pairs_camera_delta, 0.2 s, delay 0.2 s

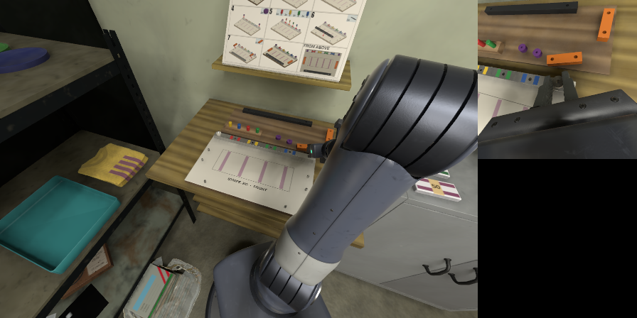R 287 -37 717, -7 -7 100, 100 -7 6, 20. Base. Camera 601, 0 -65 -76

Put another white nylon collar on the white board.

position x=+0 y=+2 z=+3 rotation rx=-0.3 ry=-0.4 rz=+0.0 grip=-20
